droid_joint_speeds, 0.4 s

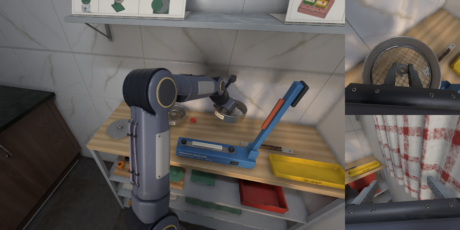R joints 69 -24 -23 124 64 84 60, 234 -433 1105, 96 9 -28, 9 -100 -1, 110. L joints 5 18 -11 89 4 30 149, 599 356 1015, 66 -7 -74, -10 -100 0, 23. Torso joints 444. Base. Head 52 40. Camera 24 67 1468, 47 60 -64, 79 -62 0

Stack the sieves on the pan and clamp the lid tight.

[0.00, 0.00, 0.00, 0.00, 0.00, 0.00, 0.00, 0.00, 0.05, -0.56, -0.19, 0.37, -0.12, 0.09, 0.05, 1.00, 0.000, 0.000, 0.000, 0.000, 0.00, 0.00]
